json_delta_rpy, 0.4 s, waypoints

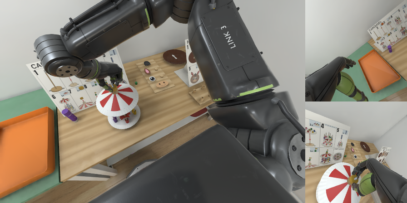R 437 -38 255, 0 -2 -100, 64 -77 1, 20, tips 10 29 124, 25 63 125, 6 66 125, -10 43 56, -22 42 51. L 331 483 397, -1 0 -100, -100 0 1, 96, tips 15 12 123, 21 -106 124, 4 -106 125, -13 -107 122, -28 -104 102. Base. Head -29 54. Camera 86 -31 582, 51 -28 -81, -48 -88 0

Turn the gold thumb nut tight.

{"right": {"position": {"x": -0.8, "y": -1.0, "z": 0.6}, "rotation": {"roll": -0.1, "pitch": 0.2, "yaw": -0.1}, "grip": 0.35, "thumb": {"thumb_x": 0.1, "thumb_y": -7.9, "thumb_z": 0.1}, "index": {"index_x": -0.2, "index_y": 7.9, "index_z": 0.1}, "middle": {"middle_x": -0.2, "middle_y": 7.6, "middle_z": 0.1}, "ring": {"ring_x": 0.0, "ring_y": -0.9, "ring_z": 1.8}, "little": {"little_x": 0.7, "little_y": -1.0, "little_z": 1.6}}, "left": {"position": {"x": -0.1, "y": -0.1, "z": -0.1}, "rotation": {"roll": 0.0, "pitch": 0.1, "yaw": 0.0}}, "head": {"pan": 0.1, "tilt": 0.0}}
